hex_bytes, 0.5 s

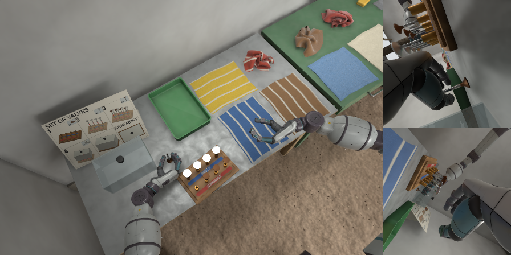R 234 1094 501, -90 1 45, -45 0 -90, 41, tips 21 27 153, 30 88 155, 6 89 154. L -194 1208 392, -10 26 96, -99 0 -11, 24, tips 21 -36 153, 29 -81 155, 6 -81 154. Base. Camera 1268, -6 91 42, 100 6 0

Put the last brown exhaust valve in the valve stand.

800800800800800800A6F8008008008008008008008008008037FB807800800800DEF8007CC8008048487FD800834804800800800
